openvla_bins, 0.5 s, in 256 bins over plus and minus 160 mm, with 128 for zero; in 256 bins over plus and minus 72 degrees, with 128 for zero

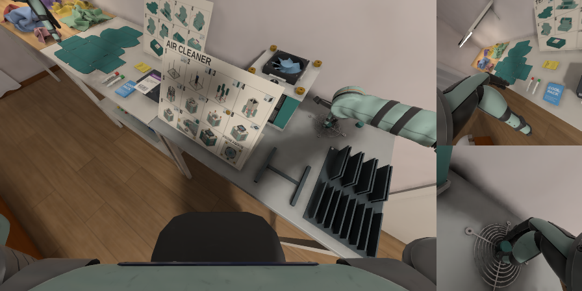R 460 -96 630, 0 49 87, 85 -46 26, 23, tips 13 20 104, 18 54 106, 3 56 105. L -476 -335 442, 2 50 87, 53 73 -44, 81, tips 13 11 103, 18 -88 105, 3 -90 105. Base. Head 0 52. Camera 516, 0 -49 -87

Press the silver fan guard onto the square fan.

128 107 90 128 128 128 25 128 128 128 128 128 128 128 128 128 128 128 128 128 128 128 255 128 128 128 128 128 128 128 128 128 128 128 128 128 128
